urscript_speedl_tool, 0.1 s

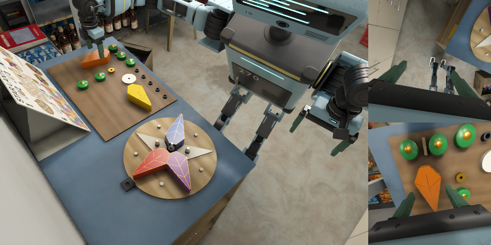R -322 713 919, 0 100 0, 73 0 -69, 76. L 412 546 388, 0 100 0, -80 0 60, 110. Base. Camera 784, 7 79 61, 100 -9 0

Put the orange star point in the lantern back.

speedl(in_tool([-0.016, 0.004, 0.092, 0.00, 0.00, 0.00]), a=5) # right
rq_move(78) # right
speedl(in_tool([0.000, 0.000, 0.000, 0.00, 0.00, 0.00]), a=5) # left
rq_move(0) # left
set_base([0.000, 0.000, 0.00])
